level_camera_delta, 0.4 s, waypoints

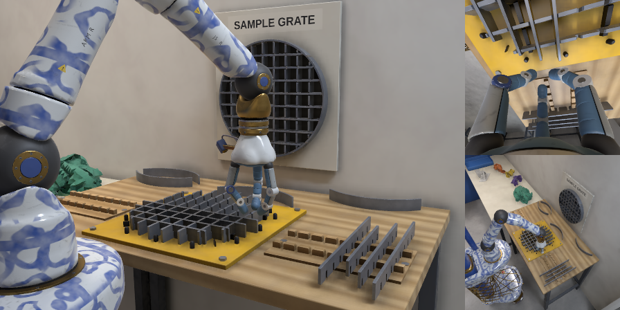R 38 272 899, -1 100 0, 96 1 28, 24, tips 0 -19 147, 18 10 147, -17 10 147. Base. Camera 354, 0 18 98, 100 2 0

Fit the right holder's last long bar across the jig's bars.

R609500458500557499500t500500500i500500500m499501500 B500500500
